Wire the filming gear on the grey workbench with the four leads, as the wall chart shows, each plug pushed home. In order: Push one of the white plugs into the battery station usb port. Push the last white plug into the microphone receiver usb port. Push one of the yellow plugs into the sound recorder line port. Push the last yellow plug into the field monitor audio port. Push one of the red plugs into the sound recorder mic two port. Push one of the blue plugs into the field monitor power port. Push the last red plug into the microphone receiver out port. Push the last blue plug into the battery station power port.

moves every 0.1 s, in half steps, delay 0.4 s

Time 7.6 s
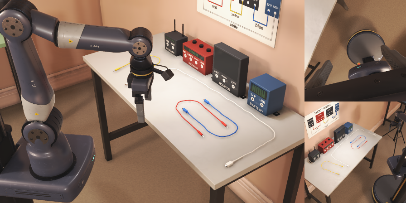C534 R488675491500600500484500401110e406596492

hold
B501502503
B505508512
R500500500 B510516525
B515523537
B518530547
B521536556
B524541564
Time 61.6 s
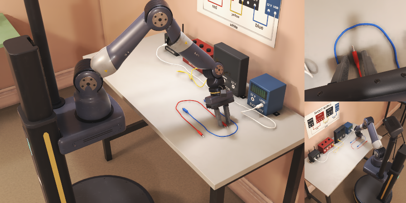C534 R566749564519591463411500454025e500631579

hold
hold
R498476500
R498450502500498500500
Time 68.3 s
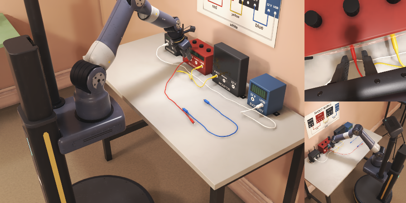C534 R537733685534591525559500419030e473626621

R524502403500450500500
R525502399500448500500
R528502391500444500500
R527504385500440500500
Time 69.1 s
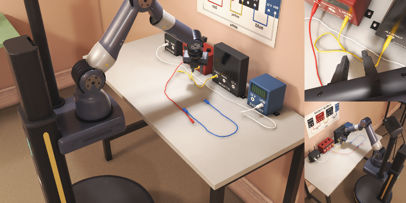C534 R547732641507590542598500483030e486620594

R526502393500446500500
R521502408500456500500
R516502432498468500500
R508500459498478500500
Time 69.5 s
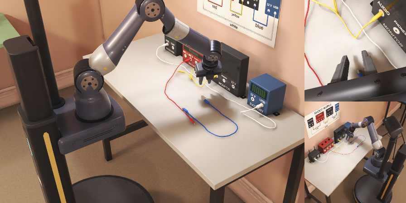C534 R553733616488591541596500527030e495625581

R504500482
hold
R498500500
hold
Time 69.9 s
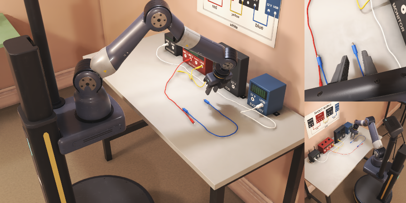C534 R556733601478590536586500551030e500630575

R495504503
R491520513500500498500
R486538520
R481550525
R483552523
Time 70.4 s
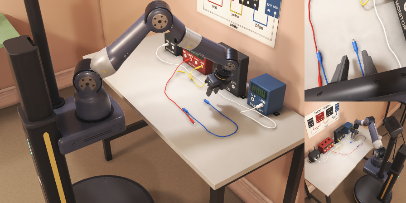C534 R556734600478591536586500552030e500631575

R488544518
R492532509
R495516503
R498506502
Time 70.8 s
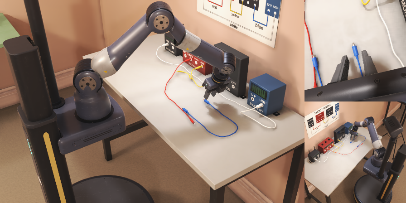C534 R553743605478591536586500552030e503634578

R498502500
hold
R498498498500500500470
hold
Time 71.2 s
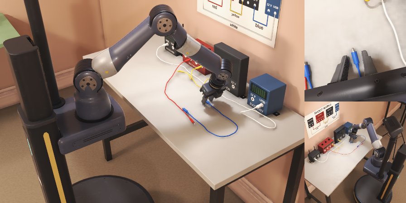C534 R552749607478591536586500552030e504636579

hold
hold
hold
hold
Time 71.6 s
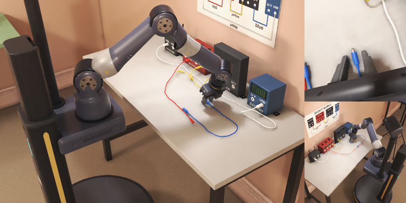C534 R552749607478591536585500552021e504636579

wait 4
R498498502
hold
hold
R498500500
hold
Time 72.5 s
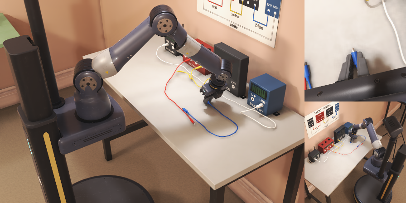C534 R552749607478591536586500552010e504636579

R498498500
R498482500500502500500
R500460500500504500500
R507448504500518500500
R514448509500536500500
R522462513500550498500
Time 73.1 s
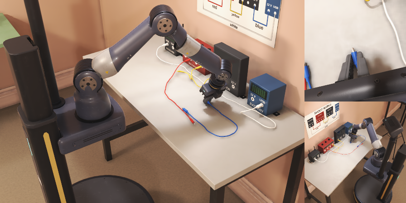C534 R552749607478591536586500552010e504635579

R524484511500556498500
R526498511500560500500
R528498512502562500500
R528498512500560498500
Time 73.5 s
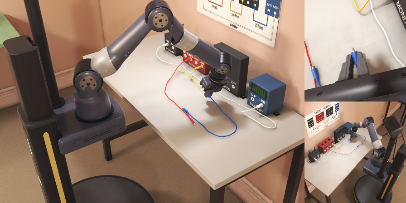C534 R555738609486591539594500534010e498629578

R527498509500560498500
R527498509500560500500
R527498508500562500500
R525500509500560500500
